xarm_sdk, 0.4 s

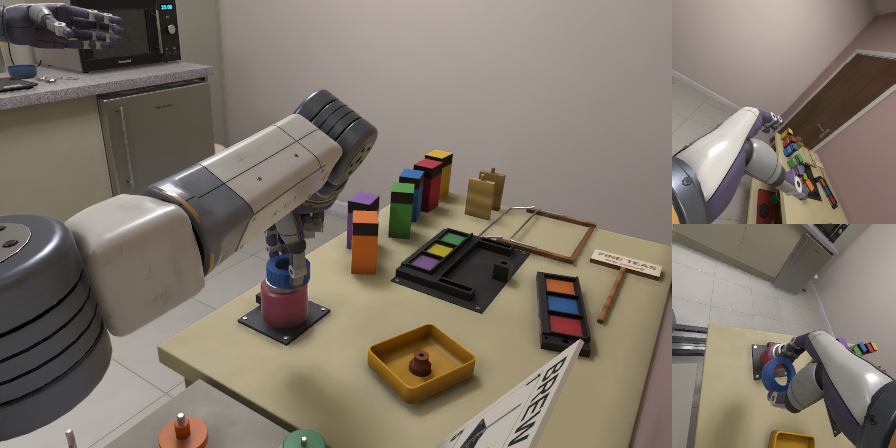R 491 -460 135, 0 0 -100, 55 83 0, 50, tips 15 14 124, 24 79 125, 6 78 125, -10 42 56, -22 41 51. L 587 49 386, 28 -94 -17, -96 -27 -6, 96, tips 15 12 123, 21 -106 124, 4 -106 125, -13 -107 122, -28 -104 102. Camera 30 -847 471, 75 51 -42, 57 -82 2
right.set_servo_cartesian([490.8, -459.6, 134.9, -179.8, 0.2, 146.6])
right.set_gripper_position(440)
right.move_thumb(15.4, 13.8, 124.2)
right.move_index(23.6, 78.9, 125.1)
right.move_middle(6.3, 78.2, 125.0)
right.move_ring(-10.0, 42.0, 56.2)
right.move_little(-21.8, 41.5, 51.2)
left.set_servo_cartesian([586.7, 48.6, 385.9, -160.4, -79.4, -93.3])
left.set_gripper_position(850)
left.move_thumb(15.0, 12.0, 123.1)
left.move_index(21.1, -105.6, 124.2)
left.move_middle(4.0, -106.2, 125.3)
left.move_ring(-12.6, -106.9, 121.5)
left.move_little(-28.2, -104.4, 102.2)

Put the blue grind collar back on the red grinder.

right.set_servo_cartesian([534.9, -414.9, 132.7, -179.8, 0.0, 165.9])
right.set_gripper_position(312)
right.move_thumb(16.2, 28.7, 122.2)
right.move_index(22.8, 71.2, 124.2)
right.move_middle(6.3, 70.6, 123.2)
right.move_ring(-10.1, 42.6, 56.0)
right.move_little(-21.4, 41.6, 51.0)
left.set_servo_cartesian([586.7, 48.6, 385.8, -160.4, -79.4, -93.4])
